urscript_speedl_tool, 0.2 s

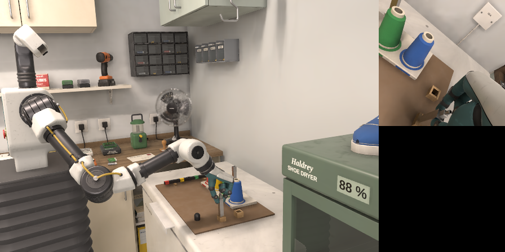R 91 465 1044, 0 100 0, 93 0 37, 2, tips 15 33 124, 16 57 125, 7 44 65, -10 41 57, -22 41 52. Base. Camera 545, -1 19 98, 100 4 0

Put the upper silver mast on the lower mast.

speedl(in_tool([0.000, 0.001, -0.057, 0.00, 0.00, 0.00]), a=5)
rq_move(254)
set_thumb([0.000, 0.000, 0.000])
set_index([0.000, 0.000, 0.000])
set_middle([0.000, 0.000, -0.008])
set_ring([0.000, 0.000, 0.000])
set_little([-0.001, 0.005, -0.003])
set_base([0.000, 0.000, 0.00])
